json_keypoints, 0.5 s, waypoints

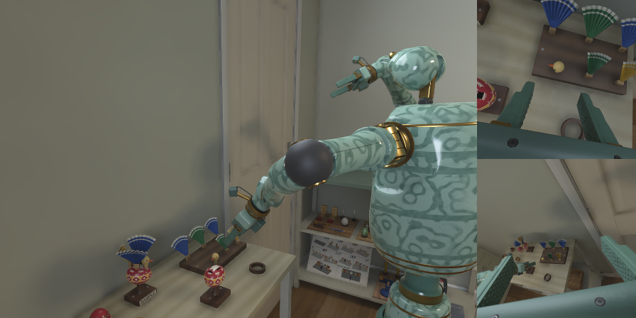R 420 -89 570, 52 75 -41, 67 -66 -34, 110. L 366 473 137, 57 19 -80, 36 -93 3, 57. Base. Camera -371 1037 585, 76 -61 -22, -62 -78 -1
{"right": {"points": [357.5, -178.8, 619.7, 376.6, -46.4, 592.4, 463.8, -132.1, 548.0]}, "left": {"points": [297.0, 450.5, 232.3, 379.5, 437.7, 137.9, 351.9, 509.1, 135.3]}, "base": [0.0, 0.0, 0.000]}

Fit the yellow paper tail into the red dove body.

{"right": {"points": [357.9, -178.9, 619.6, 376.9, -46.5, 592.3, 464.1, -132.1, 547.9]}, "left": {"points": [418.9, 327.0, 181.2, 485.7, 324.2, 78.0, 466.4, 374.2, 78.0]}, "base": [-0.1, 0.1, 0.000]}
